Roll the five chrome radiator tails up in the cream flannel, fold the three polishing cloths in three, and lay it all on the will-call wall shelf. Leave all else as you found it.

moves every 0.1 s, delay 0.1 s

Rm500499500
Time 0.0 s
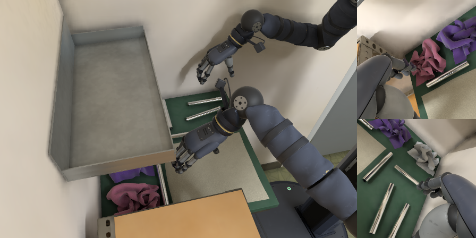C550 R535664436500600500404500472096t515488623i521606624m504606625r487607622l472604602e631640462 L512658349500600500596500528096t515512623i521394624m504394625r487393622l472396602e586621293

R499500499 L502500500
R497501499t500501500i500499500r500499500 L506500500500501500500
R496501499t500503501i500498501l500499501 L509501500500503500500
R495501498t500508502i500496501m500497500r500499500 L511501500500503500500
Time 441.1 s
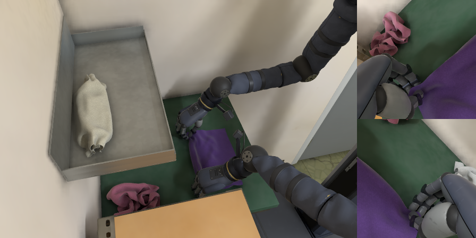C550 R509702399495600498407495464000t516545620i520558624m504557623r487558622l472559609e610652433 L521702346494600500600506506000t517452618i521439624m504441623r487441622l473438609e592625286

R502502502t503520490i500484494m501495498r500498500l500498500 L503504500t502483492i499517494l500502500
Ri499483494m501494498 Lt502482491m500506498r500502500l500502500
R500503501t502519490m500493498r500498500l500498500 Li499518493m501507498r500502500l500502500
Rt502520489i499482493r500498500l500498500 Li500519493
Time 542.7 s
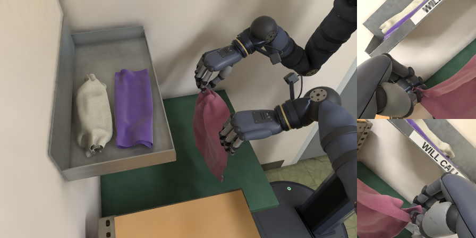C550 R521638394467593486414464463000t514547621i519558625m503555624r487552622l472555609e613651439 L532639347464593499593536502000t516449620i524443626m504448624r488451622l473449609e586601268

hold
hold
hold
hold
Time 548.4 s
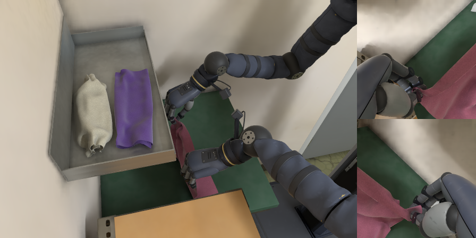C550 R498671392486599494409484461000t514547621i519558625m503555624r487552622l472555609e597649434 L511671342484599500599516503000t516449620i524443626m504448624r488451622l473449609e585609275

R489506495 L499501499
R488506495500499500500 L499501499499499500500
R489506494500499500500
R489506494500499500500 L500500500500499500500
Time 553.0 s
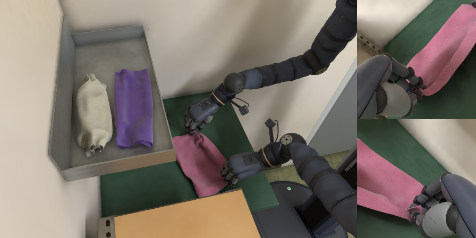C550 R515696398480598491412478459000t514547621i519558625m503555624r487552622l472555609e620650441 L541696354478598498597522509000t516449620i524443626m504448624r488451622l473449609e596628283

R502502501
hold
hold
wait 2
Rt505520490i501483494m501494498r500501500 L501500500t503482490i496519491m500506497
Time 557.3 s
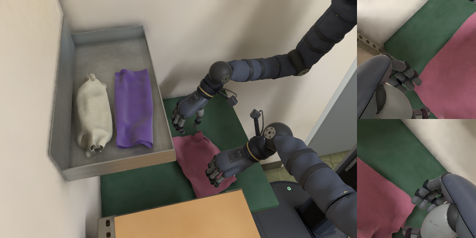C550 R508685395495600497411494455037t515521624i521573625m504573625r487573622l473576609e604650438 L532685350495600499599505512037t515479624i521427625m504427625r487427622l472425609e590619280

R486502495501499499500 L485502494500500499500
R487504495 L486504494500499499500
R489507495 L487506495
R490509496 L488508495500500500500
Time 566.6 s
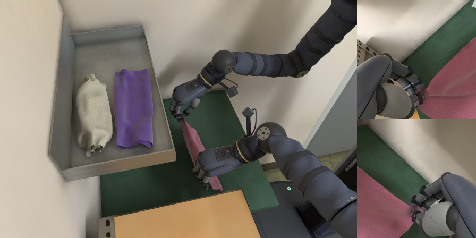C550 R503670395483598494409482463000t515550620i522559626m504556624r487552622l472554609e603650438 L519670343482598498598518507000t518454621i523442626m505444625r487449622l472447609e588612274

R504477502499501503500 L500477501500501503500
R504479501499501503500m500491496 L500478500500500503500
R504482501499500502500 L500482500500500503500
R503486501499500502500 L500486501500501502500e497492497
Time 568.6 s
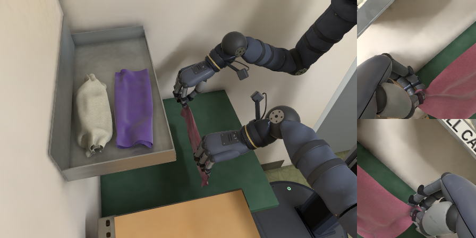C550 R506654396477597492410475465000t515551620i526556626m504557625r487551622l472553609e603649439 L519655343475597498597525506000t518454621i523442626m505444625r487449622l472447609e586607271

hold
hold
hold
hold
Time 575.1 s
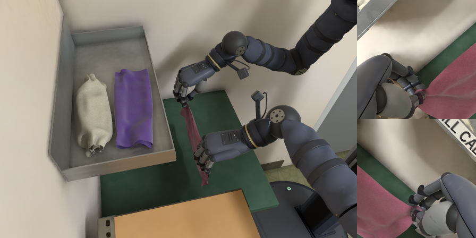C550 R506653396475597491410474465000t515551620i526556626m504557625r487551622l472553609e603649439 L518654343474597498596526506000t518454621i523442626m505444625r487449622l472447609e587607271

R500486500499501503500 L500486500499501503500
R500483499499500503500 L500483499499500504500
R500481500498500504500 L500481499500500504500
R500479500498501504500e498500496 L499478500500501504500e498490496
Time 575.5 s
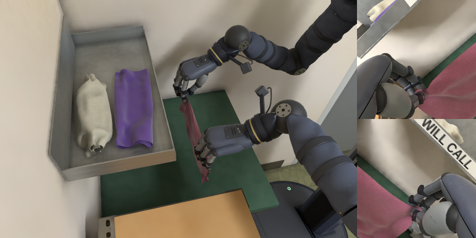C550 R506647396471595490411470466000t515551620i526556626m504557625r487551622l472553609e602649439 L518647343469595498595531505000t518454621i523442626m505444625r487449622l472447609e586605270

R500476500498501505500 L499476501500501505500e497489496
R500473500498501505500 L500474500500501506500e498490496
R500472501498500505500 L500472500500501506500e498490496
R499471500498500506500 L499470500500501506500e497488497
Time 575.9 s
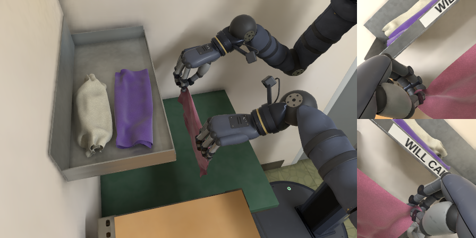C550 R505635396464592487413462468000t515551620i526556626m504557626r487551622l472553609e600649438 L518636343462592498592538504000t518454621i523442626m505444625r487449622l472447609e585601268

R499472500498501506500 L500471500500500506500
R500472501498501506500 L500471499499500506500
R500471500497501506500 L499472500499501506500
R500471500497501505500 L499471500500501506500
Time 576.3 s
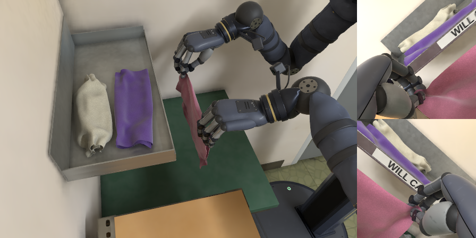C550 R505623396455588485417453470000t515551620i526556626m504557626r487551622l472553609e596648438 L517623343454589498588547503000t518454621i523442626m505444625r487449622l472447609e584596266

R499471500498500505500 L499471500500501506500e498488496
R498472500498500505500 L499472500500501506500e497485497
R498472500498501505500 L498472500500500505500
R498471500498501505500 L497471500500500505500
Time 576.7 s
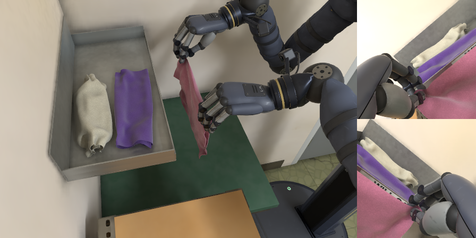C550 R504610396449584482421446473000t515551620i526556625m504557626r487551622l472553609e590646437 L516610343446584499584554501000t518454621i523442626m505444625r487449622l472447609e583591265

R498471500499500505500 L497471501500501505500
R497472501499500505500 L498471500500501505500e498486498
R497472501498501505500 L498472500500501505500e498484498
R498471500498501505500 L497472500500500506500
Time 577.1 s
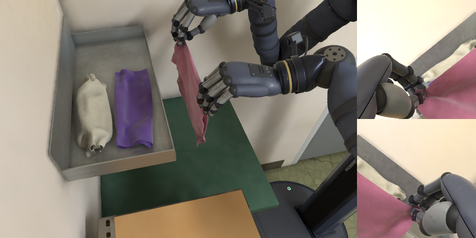C550 R502597396442579480425439475000t515551620i526556625m504557626r487551622l472553609e581643436 L515597343440580499580560501000t518454621i523442626m505444625r487449622l472447609e582586265

R498471500498500505500 L497472500500500505500
R497472500498500505500 L497471500500501505500
R496473500499501505500 L496472500500501505500
R495474501499501504500 L495474500500500504500e498486500
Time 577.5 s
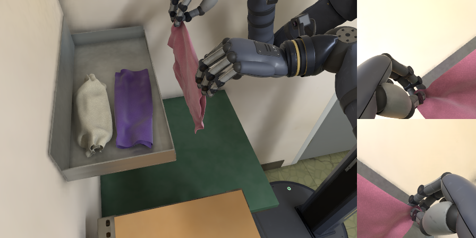C550 R501584396436574479430433477000t515551620i526556625m504557626r487551622l472553609e573638435 L513584343433575500575567500000t518454621i523442626m505444625r487449622l472447609e581580265

R493477501 L493477501500501503500
R491480502500501502500 L491480502500501502500
R490483502 L490484502501501501500
R491486502500501501500 L491486502501501501500
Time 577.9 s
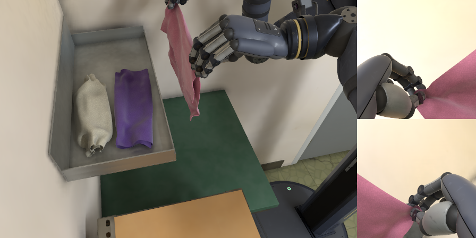C550 R497574397433572479432430478000t515551620i526556625m504557626r487551622l472553609e564632434 L509574344431572500572569499000t518454621i523442626m505444625r487449622l472447609e580575266

R492488502500501500500 L492488502
R494490501501501500500 L494490501500501500500
R495493501 L495492501
R498496501500501501500
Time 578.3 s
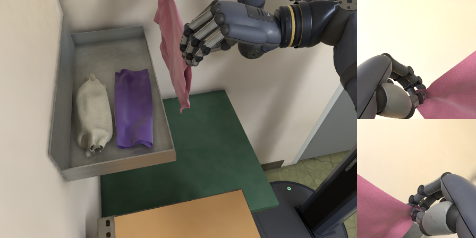C550 R494569398433572481431430479000t515551620i526556625m504557626r487551622l472553609e559627433 L506569344431572502572569499000t518454621i523442626m505444625r487449622l472447609e579573267

hold
hold
hold
hold
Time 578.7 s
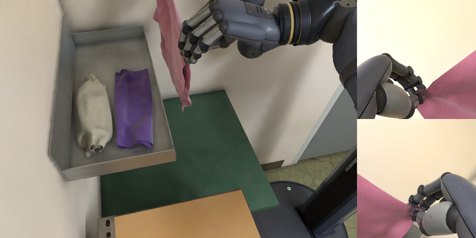C550 R493569398432571481432430479000t515551620i526556625m504557626r487551622l472553609e559626433 L506569345431572502572569499000t518454621i523442626m505444625r487449622l472447609e579572268

hold
hold
R500500500
hold
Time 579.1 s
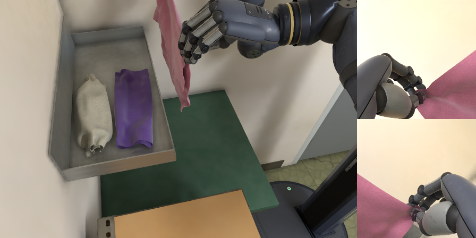C550 R493569398432571481432430479000t515551620i526556625m504557626r487551622l472553609e559626433 L506569345431572502572569499000t518454621i523442626m505444625r487449622l472447609e579572268

hold
hold
hold
hold
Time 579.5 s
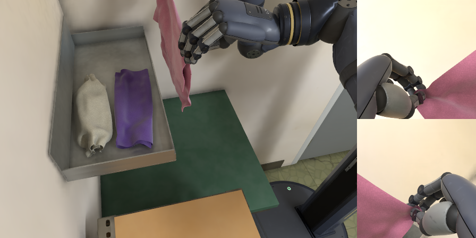C550 R493569398432571481432430479000t515551620i526556625m504557626r487551622l472553609e559626433 L506569345431572502572569499000t518454621i523442626m505444625r487449622l472447609e579572268

hold
R497499501500500499500 L498500500501501500500
R494498502 L495499501501501499500
R492498502501501499500 L491498502
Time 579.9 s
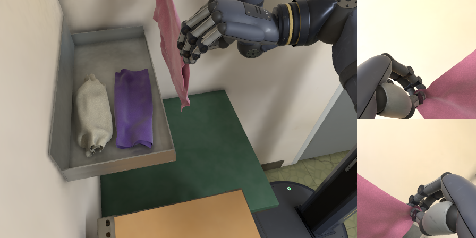C550 R493569398433572481431430479000t515551620i526556625m504557626r487551622l472553609e558626433 L505569345431572503572569499000t518454621i523442626m505444625r487449622l472447609e579572267

R490498503501501498500 L489497504500501499500
R486497504501501498500 L487497505500502498500e496494506
R484497505501501498500e493491497 L485497506501502498500e496493507
R483496506502501498500 L484496505501501498500
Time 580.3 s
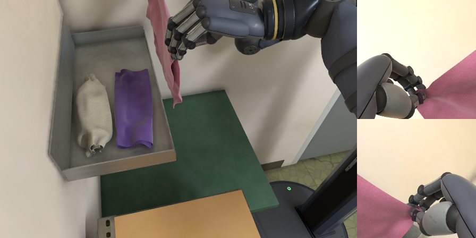C550 R487568400435574483429433479000t515551620i526556626m504557626r487551622l472553609e556623434 L500568347433574504574567498000t518454621i523442626m505444625r487449622l472447609e578571270

R482496506502501498500 L483496505501501497500
R482496506501502498500 L482495506501502497500
R482496506501502497500 L482496506501502498500
R481497505502502497500 L482497506501502498500
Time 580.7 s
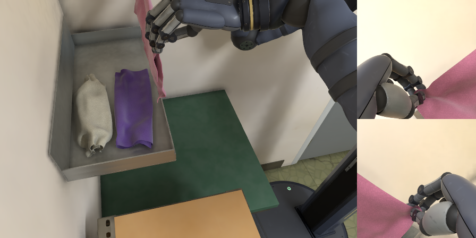C550 R479566402438577486426436479000t515551620i526556626m504557626r487551622l472553609e552618433 L492566349437577507577564497000t518454621i523442626m505444625r487449622l472447609e576569274

R482498504502501497500 L482498504501502497500
R482501503502501497500 L482501503501502496500
R482504503502502497500 L482503502501501496500
R482506502502502497500 L482505502500501496500
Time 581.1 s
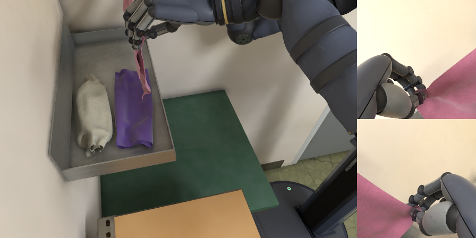C550 R470567405442581491422442479000t515551620i526556626m504557626r487551622l472553609e548612433 L483567351442581510581559496000t518454621i523442626m505444625r487449622l472447609e573567281

R482507501502501496500 L482507501500502496500
R482507500502501496500 L482508501501502496500e496497511
R482508500502502496500 L482508501501501496500e497496511
R483507500501502496500 L483507501501501496500
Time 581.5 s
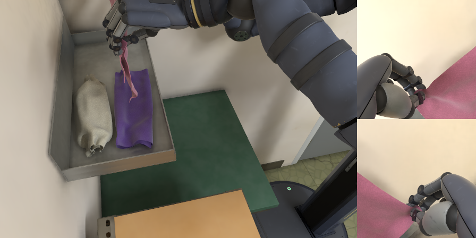C550 R463570405447584494418447479000t515551620i526556626m504557626r487551622l472553609e547609432 L476570352447584511584554494000t518454621i523442626m505444625r487449622l472447609e572567284

R485506501501501497500 L485506501500501496500
R487505501502501497500 L487505501500501497500
R490505501 L489504501501501498500
R492504500501501498500 L492504500500501498500
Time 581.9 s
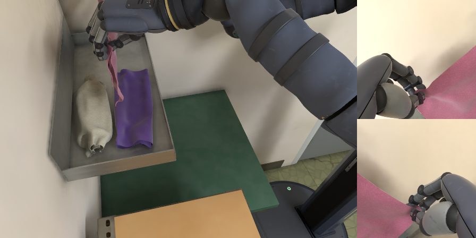C550 R456573405451587497415452479000t515551620i526556626m504557626r487551622l472553609e545606431 L469573353452587513587549493000t518454621i523442626m505444625r487449622l472447609e570566290

R494502500 L494503500500501498500
R497500500
hold
hold
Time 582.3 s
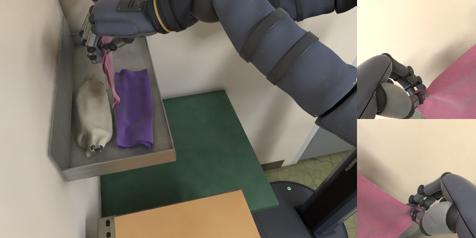C550 R454574406453588498414453479000t515551620i526556626m504557626r487551622l472553609e544604430 L467574353454588513588547492000t518454621i523442626m505444625r487449622l472447609e569565293

hold
L500500500
hold
hold
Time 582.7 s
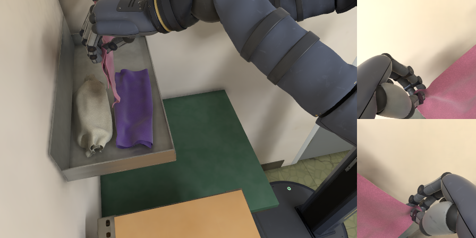C550 R454574406453588498414453479000t515551620i526556626m504557626r487551622l472553609e544605430 L467574353454588513588547492000t518454621i523442626m505444625r487449622l472447609e569565293

hold
hold
hold
hold
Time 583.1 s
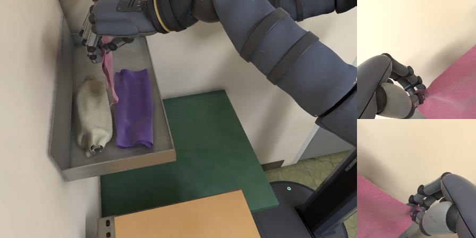C550 R454574406453588498414453479000t515551620i526556626m504557626r487551622l472553609e544605430 L467574353454588513588547492000t518454621i523442626m505444625r487449622l472447609e569565293

hold
hold
hold
hold
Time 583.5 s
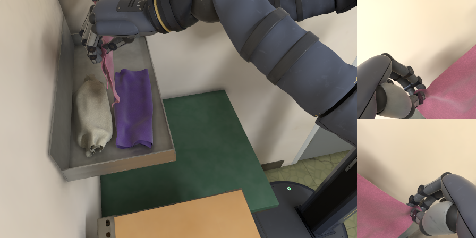C550 R454574406453588498414453479000t515551620i526556626m504557626r487551622l472553609e544605430 L467574353454588513588547492000t518454621i523442626m505444625r487449622l472447609e569565293

hold
hold
hold
hold
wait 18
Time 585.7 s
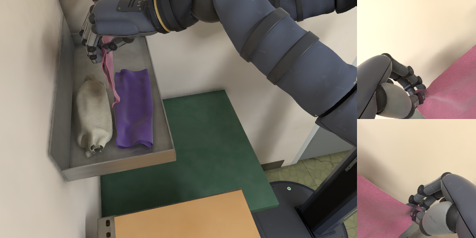C550 R454574406453588498414453479000t515551620i526556626m504557626r487551622l472553609e544605430 L467574353454588513588547492000t518454621i523442626m505444625r487449622l472447609e569565293

hold
hold
hold
hold
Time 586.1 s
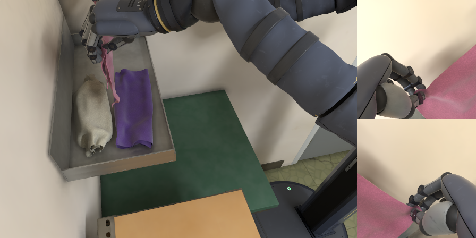C550 R454574406453588498414453479000t515551620i526556626m504557626r487551622l472553609e544605430 L467574353454588513588547492000t518454621i523442626m505444625r487449622l472447609e569565293

hold
hold
R500502500500500499500 L500501500
R499504500 L499504500500500499500e500496501
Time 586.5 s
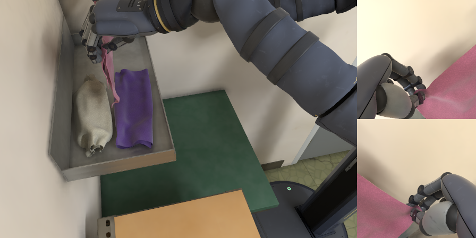C550 R454574406453588498414453479000t515551620i526556626m504557626r487551622l472553609e544605430 L467574353454588513588547492000t518454621i523442626m505444625r487449622l472447609e569565293

R498506499500500499500 L498506500e500494501
R498507499501500498500 L497506499500499499500e500493501
R498509499 L497508498499499498500e500494502
R498511499500500498500 L497510499499500497500e500498504
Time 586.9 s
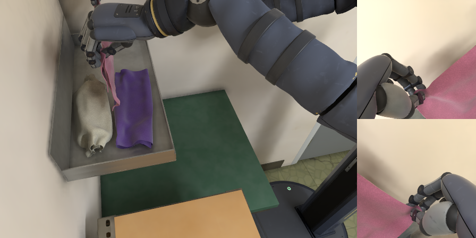C550 R453577405455589498413456479000t515551620i526556626m504557626r487551622l472553609e544605430 L466577352456589513589545493000t518454621i523442626m505444625r487449622l472447609e569563294

R499513500500500498500 L499511500e500500501
R500513500501501498500 L501512500500500499500e499500499
R504513501 L505512500
R507513501 L508512501500500499500
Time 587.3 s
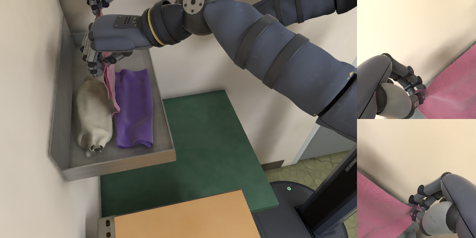C550 R453583405457590499411458479000t515551620i526556626m504557626r487551622l472553609e545607430 L466582353458590512590543493000t518454621i523442626m505444625r487449622l472447609e569563294

R509511502 L509511502
R510512502 L510511503
R511511503 L511510502
R511510503 L511510502
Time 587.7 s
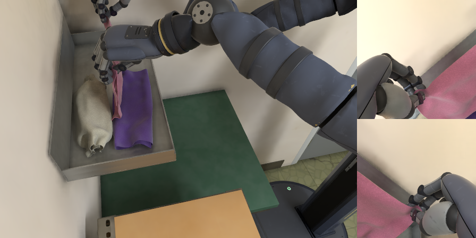C550 R457588406457590499412458479000t515551620i526556626m504557626r487551622l472553609e548612432 L470587353459590512590542493000t518454621i523442626m505444625r487449622l472447609e570566291

R511510502 L511509502
R511510502500500499500 L511510502500500499500
R511510503 L511510503
R512510503 L511509503
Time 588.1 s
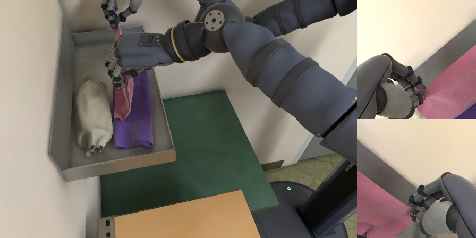C550 R462593407458591499411459479000t515551620i526556626m504557626r487551622l472553609e552617434 L474591354459591512591542493000t518454621i523442626m505444625r487449622l472447609e571568287

R512511503 L511509503
R511510502500500499500 L511510503e502502494
R511510502 L511510502500500499500
R511510502 L511509502
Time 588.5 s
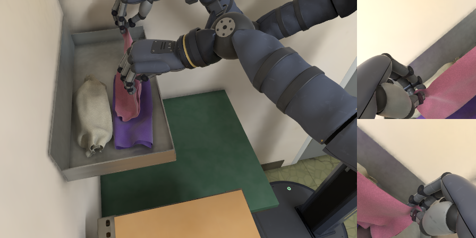C550 R467597409458591499411459479000t515551620i526556626m504557626r487551622l472553609e556622436 L479596356459591512591542492000t518454621i523442626m505444625r487449622l472447609e571570285

R510509502 L510509502
R509508502 L509508502
R508507502 L507506502
R506505502 L506505502
